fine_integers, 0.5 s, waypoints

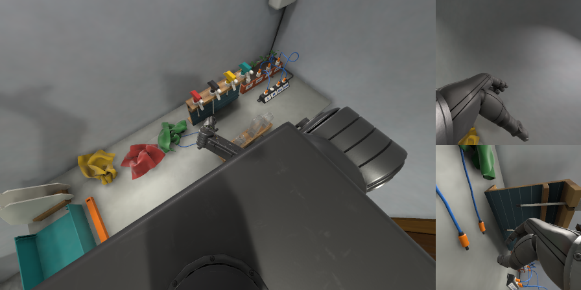R 459 -256 95, -2 -64 -77, 100 -8 5, 15, tips 13 20 105, 13 58 105, 5 37 62, -8 34 56, -18 33 50. L 434 282 710, 77 -56 -31, -60 -80 -3, 81, tips 13 10 103, 18 -89 104, 3 -89 105, -11 -90 102, -24 -88 86. Base. Head -34 66. Camera 101 -33 782, 34 -23 -91, -56 -83 0
45874,-25559,9488,18996,17233,-6415,1482,1254,2001,10470,1286,5835,10548,541,3651,6204,-801,3370,5561,-1777,3304,5021,43443,28155,70971,21694,-7457,15987,8060,1263,1030,10331,1775,-8899,10427,334,-8948,10526,-1056,-9013,10209,-2366,-8787,8574,0,0,0,-5935,11476

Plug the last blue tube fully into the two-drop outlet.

49444,-24424,4028,18962,16850,-7032,1488,1265,1972,10475,1282,5810,10547,534,3735,6222,-809,3450,5479,-1726,3301,4974,43436,28199,70973,21677,-7460,15988,8060,1261,1028,10332,1776,-8898,10428,333,-8947,10526,-1057,-9014,10208,-2367,-8786,8575,-5,-13,0,-5932,11474
